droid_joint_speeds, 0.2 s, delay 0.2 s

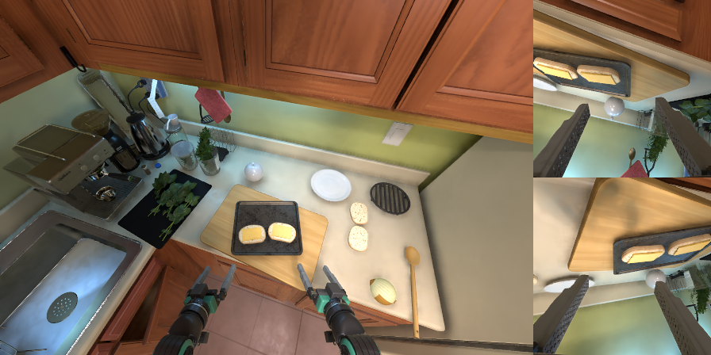R joints -2 -7 106 11 -46 6, 428 -151 1051, 80 17 -58, 0 96 27, 80. L joints -2 -7 106 11 -46 7, 426 150 1051, 79 -17 -58, 0 96 -28, 80. Torso joints 578. Base. Head 0 52. Camera 275 0 1728, 61 0 -79, 0 -100 0

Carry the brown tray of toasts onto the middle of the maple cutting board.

done
